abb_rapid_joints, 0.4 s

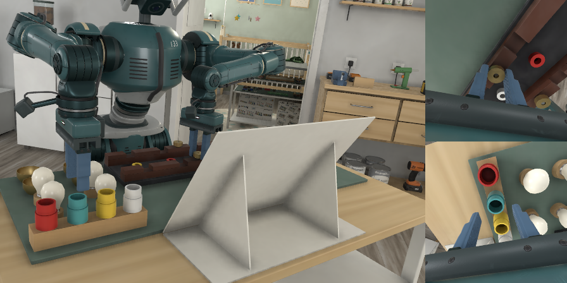R joints 107 38 -121 47 -67 85 -85, 596 -404 132, 0 0 -100, -100 2 0, 54. L joints 97 12 -100 94 -83 81 -168, 421 -14 73, 0 0 -100, -93 -37 0, 27. Torso joints 315. Base. Camera 1290 -630 444, -76 58 -30, 58 81 10
T_ROB_R: MoveAbsJ [107.5,38.4,-120.7,47.2,-66.6,85.3,-84.8], vmax, fine, tool0;
T_ROB_R: g_MoveTo 54.0;
T_ROB_L: MoveAbsJ [97.2,12.3,-100.0,94.1,-83.3,81.1,-167.7], vmax, fine, tool0;
T_ROB_L: g_MoveTo 27.0;
Set_torso [314.5];
Set_base [0.0,0.0,0.0];

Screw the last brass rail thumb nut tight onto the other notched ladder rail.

T_ROB_L: MoveAbsJ [97.2,12.3,-100.0,94.2,-83.2,81.1,-166.8], vmax, fine, tool0;
T_ROB_L: g_MoveTo 42.0;
Set_base [-0.1,-0.1,0.0];
